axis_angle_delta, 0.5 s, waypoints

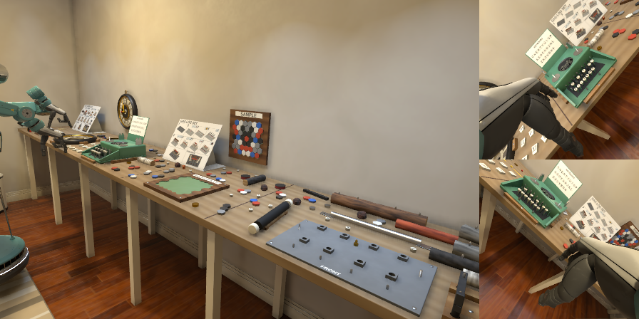R 406 -415 125, 4 1 -100, 98 19 4, 54, tips 15 -1 124, 16 93 125, 6 44 74. L 472 0 205, 0 0 -100, -100 0 0, 72, tips 15 12 123, 16 -106 124, 6 -44 75. Base. Camera 300 -2058 446, 60 77 -22, 80 -60 5

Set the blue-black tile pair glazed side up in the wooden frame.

right position: 12.0 4.6 -0.2; rotation: -0.01 -0.01 1.00 39.0; gripper: 3.0; thumb: 0.0 1.7 -1.7; index: 0.0 -1.8 -1.7; middle: 0.0 0.0 0.0
left position: 0.0 0.0 0.0; gripper: 7.2; thumb: 0.0 0.0 0.0; index: 0.0 0.0 0.0; middle: 0.0 0.0 0.0
